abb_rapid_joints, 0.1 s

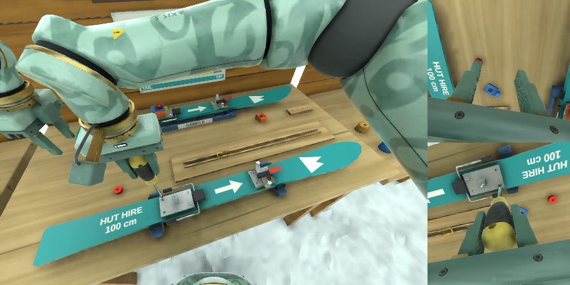R joints 120 -13 -94 89 -99 98 -127, 330 143 221, 2 0 -100, -28 96 -1, 33. L joints 85 73 -66 111 137 -130 -6, 427 391 196, 0 1 -100, 100 2 0, 46. Torso joints 314. Base. Head 0 49. Camera 152 0 508, 66 0 -75, 0 -100 0
T_ROB_R: MoveAbsJ [119.6,-13.0,-94.5,88.8,-99.4,98.3,-126.7], vmax, fine, tool0;
T_ROB_R: g_MoveTo 32.9;
T_ROB_L: MoveAbsJ [85.5,73.3,-65.7,110.6,137.3,-129.8,-5.6], vmax, fine, tool0;
T_ROB_L: g_MoveTo 46.4;
Set_torso [314.4];
Set_base [0.0,0.0,0.0];
Set_head [0.1,48.7];

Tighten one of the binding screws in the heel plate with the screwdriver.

T_ROB_R: MoveAbsJ [116.4,-13.2,-94.4,88.5,-101.2,98.3,-114.1], vmax, fine, tool0;
T_ROB_R: g_MoveTo 0.0;
T_ROB_L: MoveAbsJ [85.6,73.0,-65.7,110.0,137.5,-130.0,-5.8], vmax, fine, tool0;
Set_torso [312.7];
Set_base [-0.1,0.0,0.0];
